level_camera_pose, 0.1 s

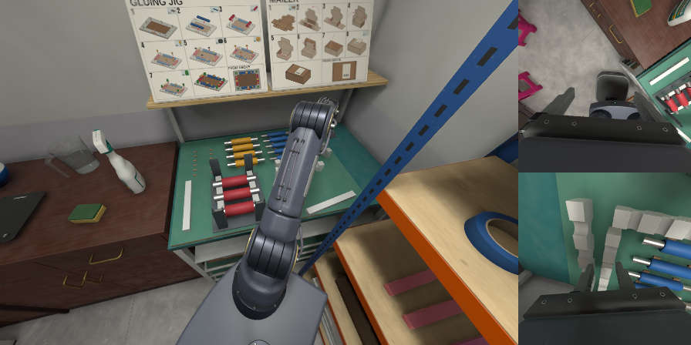R 275 557 720, 3 94 34, -86 20 -47, 40. L -490 247 56, 0 100 0, 53 0 85, 110. Base. Head -58 49. Camera 639, 0 75 66, 100 0 0
R569639430503594534414520453040 L377562264500600500553500585110 B500500500 E500500

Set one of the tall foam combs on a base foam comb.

R572640433502594534411517457040 E501499
